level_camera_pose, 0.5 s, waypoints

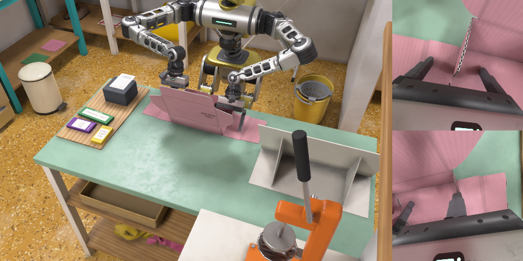R -120 969 1208, -10 96 -27, -93 1 37, 0. L 107 1044 1126, -19 87 -46, -93 0 38, 110. Base. Camera 1062, -2 69 72, 100 2 0
R470742552490596473407501537000 L527761531481587454407500538110 B500500500

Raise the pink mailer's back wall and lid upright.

R471744553490596474407500537000 L527765531482587455407500537110
